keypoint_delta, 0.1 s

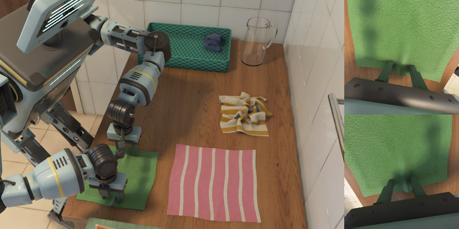R -198 1006 642, 1 100 4, 98 0 -19, 44. L -166 1006 836, 0 100 0, -98 1 18, 45. Base. Camera 1021, 0 70 72, 100 0 0

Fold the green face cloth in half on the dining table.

R499507500508499498490500502 L500507500509500498489500502 B500500500
